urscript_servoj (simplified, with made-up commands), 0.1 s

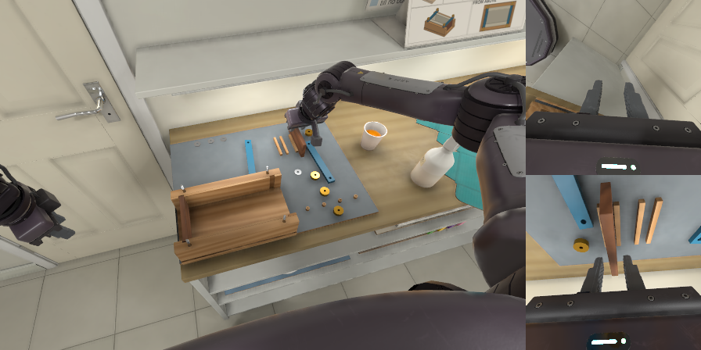R joints 81 43 -101 69 -45 -14 114, 687 -298 79, 50 -1 -87, 1 100 0, 28. L joints 107 69 -115 111 -71 -5 71, 468 328 150, 18 0 -98, 85 50 15, 32. Torso joints 817. Base. Head -16 54. Camera 127 -20 659, 56 -16 -81, -28 -96 0
right: servoj([1.4145, 0.7560, -1.7594, 1.2122, -0.7810, -0.2359, 1.9924])
right: rq_move(190)
left: servoj([1.8661, 1.2056, -2.0153, 1.9376, -1.2393, -0.0795, 1.2346])
left: rq_move(182)
set_torso([0.817])
set_base([0.000, 0.000, 0.0000])
set_head([-0.2801, 0.9388])

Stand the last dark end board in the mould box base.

right: servoj([1.3845, 0.7172, -1.7615, 1.1415, -0.7482, -0.2200, 1.9686])
left: servoj([1.8664, 1.2065, -2.0152, 1.9390, -1.2396, -0.0799, 1.2349])
set_base([0.000, 0.000, -0.0001])
